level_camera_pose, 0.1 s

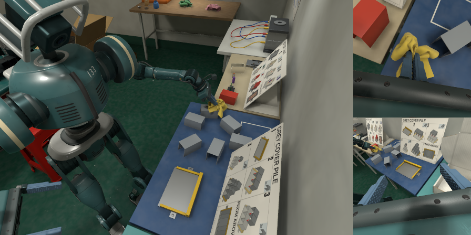R -310 491 207, 87 35 35, 38 -1 -93, 110. L 182 743 872, 63 77 -9, -16 1 -99, 4. Base. Camera 826, -3 70 72, 100 4 0
R422623302587535535538499407110 L546686468563577491484501401004 B500500500

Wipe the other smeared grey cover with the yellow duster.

L545687468563577491484501401000
